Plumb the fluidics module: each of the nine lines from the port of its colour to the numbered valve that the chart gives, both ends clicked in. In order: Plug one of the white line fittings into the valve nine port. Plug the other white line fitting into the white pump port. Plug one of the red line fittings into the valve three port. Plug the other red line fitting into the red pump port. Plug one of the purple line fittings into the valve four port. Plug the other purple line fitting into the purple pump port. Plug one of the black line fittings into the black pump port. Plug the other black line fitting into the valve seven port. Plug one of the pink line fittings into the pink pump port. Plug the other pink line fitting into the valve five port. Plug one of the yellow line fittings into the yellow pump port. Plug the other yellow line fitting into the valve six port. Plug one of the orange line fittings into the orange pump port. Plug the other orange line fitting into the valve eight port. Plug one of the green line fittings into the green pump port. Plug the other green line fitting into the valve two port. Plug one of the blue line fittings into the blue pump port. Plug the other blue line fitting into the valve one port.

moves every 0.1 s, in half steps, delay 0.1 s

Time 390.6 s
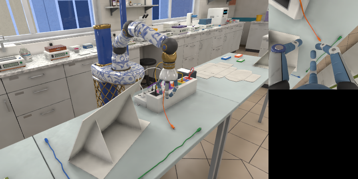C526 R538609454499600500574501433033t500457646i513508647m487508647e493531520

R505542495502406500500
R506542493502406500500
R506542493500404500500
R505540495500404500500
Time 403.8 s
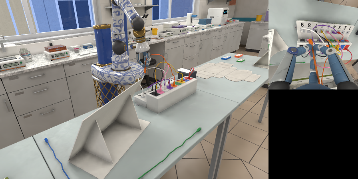C526 R513587522516599506595483528004t500488647i508504647m492505647e472487584

R502512498
R502528498
R503548496500500498500
R503564495
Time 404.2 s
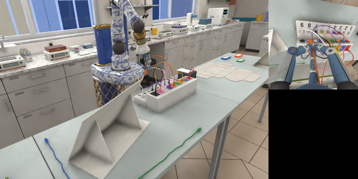C526 R514591522516599506595483528004t500488647i508504647m492505647e471487581

R503576495501500496500
R505578495
R505576497498500498500e481522425
R504574499498500498500
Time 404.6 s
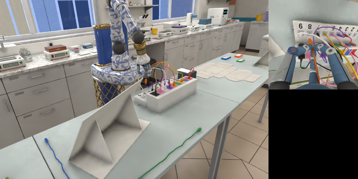C526 R515607521518598507594481528004t500488647i508504647m492505647e467490567

R504568499
R506558501
R504540503
R502524502
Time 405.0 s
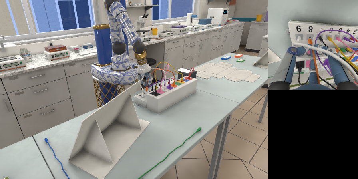C526 R516621521519598507594480528004t500488647i508504647m492505647e465495552

hold
R500502500
R500500500500502500500
hold
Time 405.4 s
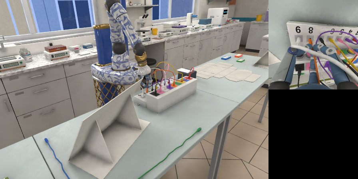C526 R516623521519598506594480528004t500488647i508504647m492505647e466496550

hold
hold
hold
R506500499
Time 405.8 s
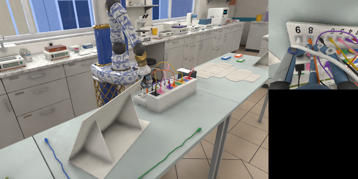C526 R516623521519598506594480527004t500488647i508504647m492505647e466497550

R510502500
R508506500
R504508499
R500508500
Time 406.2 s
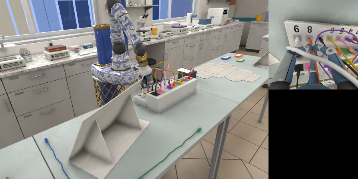C526 R517624521519598506594480527004t500488647i508504647m492505647e467497549

R500510500
R500510500
R500508500
hold
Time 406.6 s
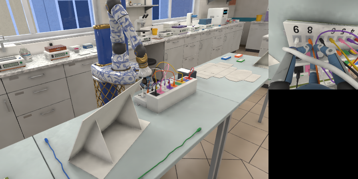C526 R517626521519598506594480527004t500488647i508504647m493505647e468498547

hold
hold
R498506500
R498510500500500502500
R498512500
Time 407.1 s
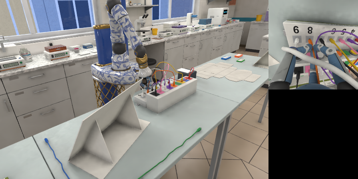C526 R517626521519598506594480527004t500488647i508504647m493505647e468498547

R498512498500500502500t500501500
R498512498500500502500t500501499
R498512500499500504500t500502499i499499500m501498499
R498510500i498499499m501497498
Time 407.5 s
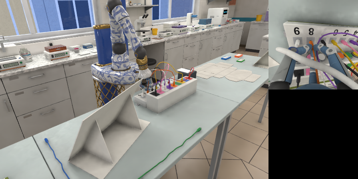C526 R517629521518598506594481527004t500488647i508504647m493505647e469499545

R498510500i497499499
R498508500i496498498m502496497
R500506500500500502500t500500501i495497498m503495497
hold
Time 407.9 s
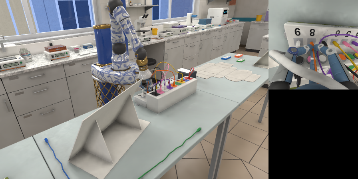C526 R516630521517598506595483528003t500489646i507505647m492505646e471500544

hold
hold
R500504502i499499499m501500500
R500502502t500508496i490494493m510495494
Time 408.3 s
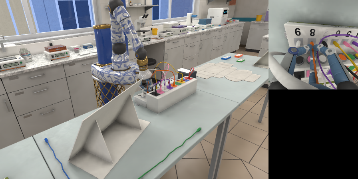C526 R516630521516599505595484528003t500489647i506504647m492504646e471500545

Rt500506497i492495495m507496496
R502502502m508496496
Rt500506497i491494495m508495495
Rt500507497i490493494m509494495
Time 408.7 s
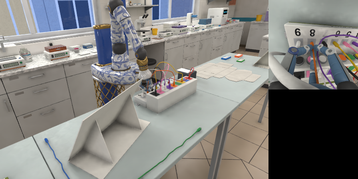C526 R516630521516599505595484528002t500490646i506504646m492505646e471500545

Rt500508496i489493493m510493494
Ri488492492m512493493
Rt500509495i487491491m513492492
R500502500t500510495i486491491
R500506500t500511495i485490490m514491491
R500512500t500512494i484490489m515491490
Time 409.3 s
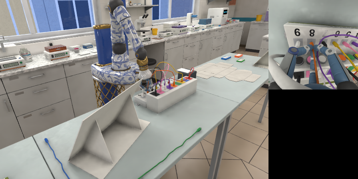C526 R516630521516599505595484528001t500490646i506504646m492505646e471500545

R500518500i483489488m516490489
R500522500t500513493i482489487m517489488
R500526500t500513493i481488486m518488487
hold
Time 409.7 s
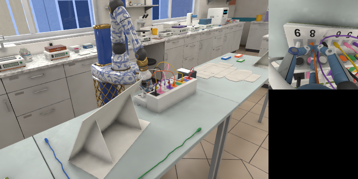C526 R516631521516599505595483528001t500491645i505505646m493506646e472500544

Rt500514492i480486485m520487486
Rt500515492i479486484m521486485
Rt500516491i478485483m521486484
Ri477485482m522485483
R502504500
R502494500i478485483m521486484
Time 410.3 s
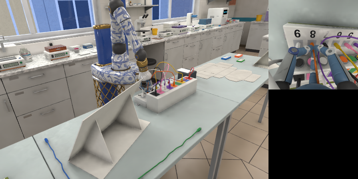C526 R516632521516599505595483528000t500492645i505505646m493506646e472501543

R502492500t500515491
Ri479486483
Rt500516491m521487485
Ri479487484
Rt500515491i480488484m520488485
Rt500505496i490494491m510494492
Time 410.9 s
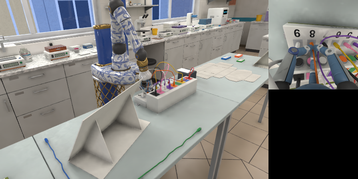C526 R516631521516599506595484528000t500491646i505504646m493505646e472500544

Rt500485500i512506499m489506499
Rt500472501i526515501m475514501
R498496500t500471501i529517501m472516501
Rt500477500i520512501m481511501
Rt500486499i509505500
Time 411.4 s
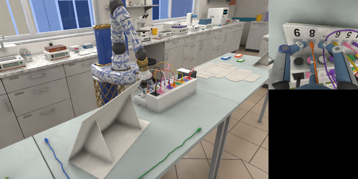C526 R516631521516599505595483528046t500467647i525515647m474515647e472500544

Rm498501500
hold
Rt500499500
Rt500502500
R494498499t500503501
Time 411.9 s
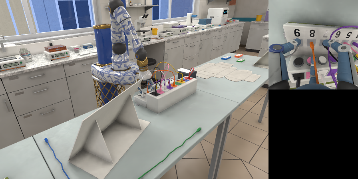C526 R516631521516599506595483528067t500453646i534519647m466520646e472500544

R489496496t500504501
R481490494t500504501
R475480493t500503500
R473462492t500502500
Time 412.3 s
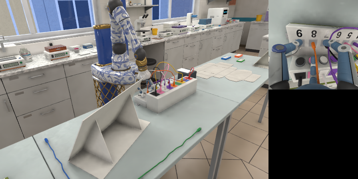C526 R514630520516599506595483528064t500459647i534519647m466520646e470500545

R475442495t500501500
R480418496
R484396497t500496500
R484376499t500493500
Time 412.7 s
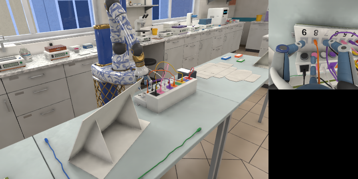C526 R511621519517598507594482528058t500467647i534519647m466520646e464496552

R487368503
R502384502t500499500
R503384505
R498372510502498498500t500501500i509503500
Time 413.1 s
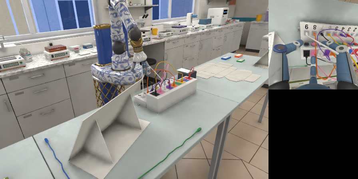C526 R509598518516599504595484527058t500460647i526517646m466520646e468488574

R499384504i503501500
R503402496
R500416500
R500438502
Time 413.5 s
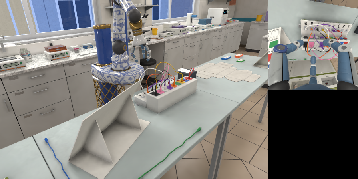C526 R509573519516599504595483528063t500461647i534519647m466520646e475486590

R500460500
R500482498
hold
hold
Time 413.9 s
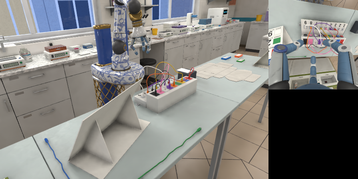C526 R509564519516599505595483528063t500461647i534519647m466520646e476486593

B500499500
R500498500 B503493500
B509483500
B516470500
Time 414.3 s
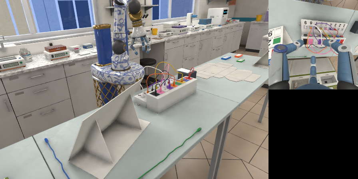C526 R509564519516599505595483528063t500461647i534519647m466520646e476486592

B521458499
B524450499
B527445499
B528444499
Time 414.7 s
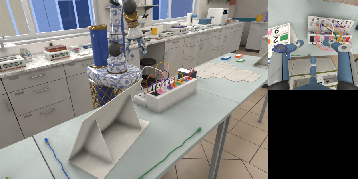C526 R501564502516599505595483527063t500461647i534519647m466520646e469486575

B527446499
B525450500
B521458500
B516468499
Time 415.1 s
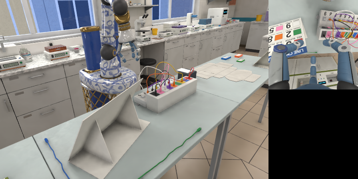C526 R491564478517598505595483527063t500461647i534519647m466520646e459486552

B510480499
hold
hold
hold
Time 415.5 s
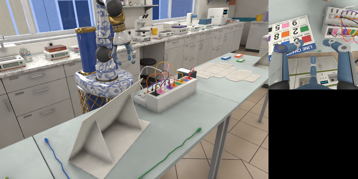C526 R487564468517598505595483527063t500461647i534519647m466520646e455486542

hold
hold
hold
R511502496500508500500
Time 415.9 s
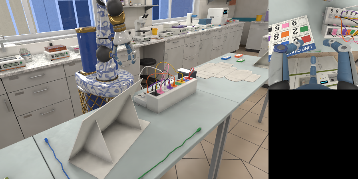C526 R487564468516598505595483527063t500461647i534519647m466520646e455486542

R527506489502520500500
R547512479502536502500
R565516470504550503500
R585518464504562503500
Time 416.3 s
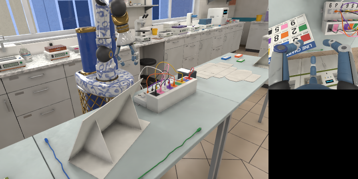C526 R493565466516599504598484513063t500461647i534519647m466520646e453486538

R596522458504572501500
R603526456502576498500
R603530456502578498500
R603532456502578498500
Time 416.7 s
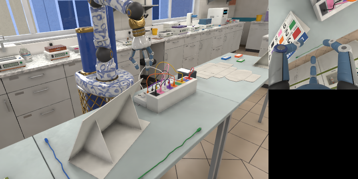C526 R511570457515599499593486465063t500461647i534519647m466520646e449490516

R601536457503578496500
R599542457501580494500
R596546460501578494500
R594554462501578494500
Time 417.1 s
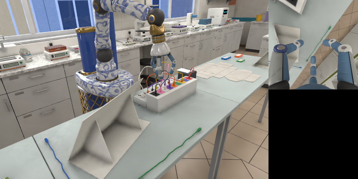C526 R532578448513599494559487420063t500461647i534519647m466520646e460498499

R590560461502578492500
R583568462500578492500
R579572465498576489500
R572582470498576489500
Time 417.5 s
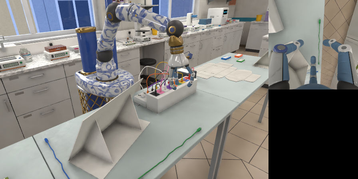C526 R551590440512599488507487401063t500461647i534519647m466520646e478509491

R565588472500576488500
R554596476500576488500e564566488
R547604479499572485500
R536610483498560487500
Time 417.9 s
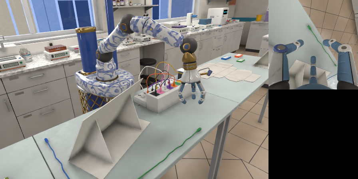C526 R565609434511598483453490412063t500461647i534519647m466520646e493523488

R527612489498548489500
R516604491497530493500
R507590493497516495500
R503564496498508498500
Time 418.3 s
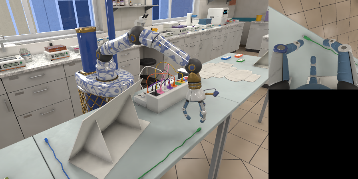C526 R571632431510597478425493434063t500461647i534519647m466520646e503537487

R500542500
R500520500
hold
hold
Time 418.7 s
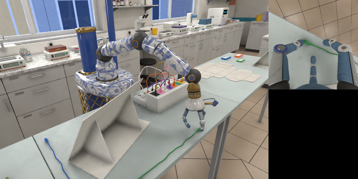C526 R571642431510597477422494437063t500461647i534519647m466520646e506543486

R498498500
Rt500492500i491495500m509495500
Ri493496503m507496503
Ri493496502m507496502
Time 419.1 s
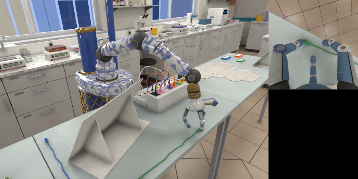C526 R571642431510597477423494437059t500457647i531517647m470518647e506543486

Ri492495501m508495501
Ri489494499m510494499
Ri489494498m511494499
Ri491495498m509495498
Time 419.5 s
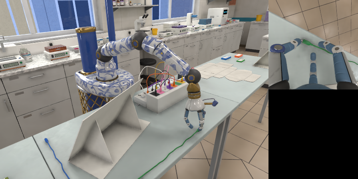C526 R571642431510597477423494437047t500453647i521512648m479512648e506543486

hold
Rm503498499
hold
hold
R497508495500496500500
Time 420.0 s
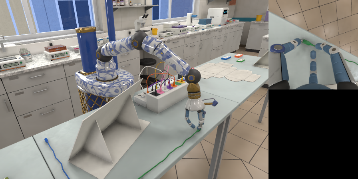C526 R571642431510597477423494437036t500453647i514508647m487508646e506543486

R496514491498492500500
R496518491
R498516498
R500516500
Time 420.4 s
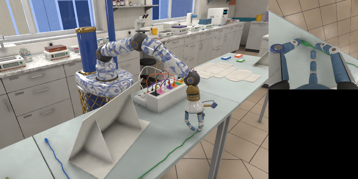C526 R571645429511597477425493434036t500453647i514508647m487508646e505544485

R500512500
R500510500
R500510500
Rt500501500
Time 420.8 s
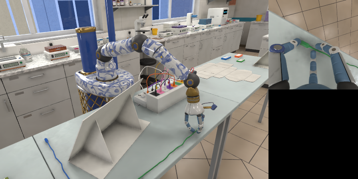C526 R571647429512597477425493434037t500452647i514508647m487508646e506546485

R498506500500500502500t500503500
Rt500503500
Rt500504500
hold
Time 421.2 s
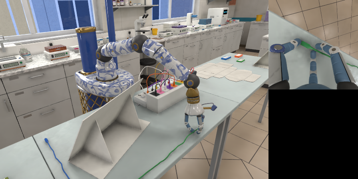C526 R571648429511597477425493434036t500454647i514508647m487508646e506546485

hold
Rt500500501
Rt500498501
Rt500496501i493496500m506496500
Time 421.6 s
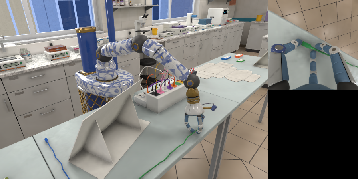C526 R571648429511597477425493434035t500455647i514508647m487508646e506546485

Rt500495500
Rt500496499
hold
Rt500500498
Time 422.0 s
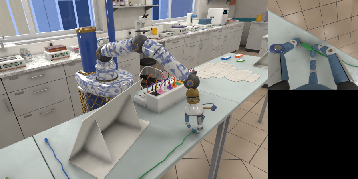C526 R570648429511597477425493434029t500450647i508504647m492504647e506546485

Rt500504499m501500500
hold
Rt500502501m502500500
Rt500502502m503499500
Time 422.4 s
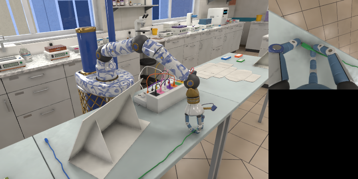C526 R571648429511597477425493434027t500453646i507504647m492504647e506547485

Rt500503502m503499499
Ri499500499m503499498
Rt500503500m501500499
Rt500502499i498500499m499500499
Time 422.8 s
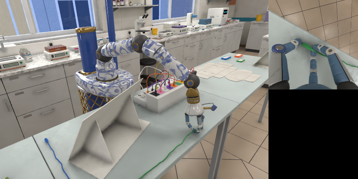C526 R571648429511597477425493434024t500454648i507504646m495504646e506546485

R498500498505498495500t500500498m498500500
R495498495520492480500t500498497i499500500
R489492492534488464500t500497499i500500501
R488486489539486459500t500498501e397522414
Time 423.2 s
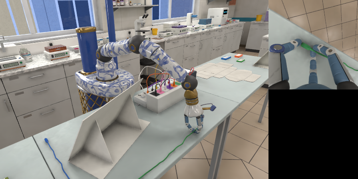C526 R570648429521597486427506432025t500454645i507504646m492504646e502546481

R492482490537486459500m501500500
R494478491532488464500
R495480495524492472500
Ri500500499m501500500
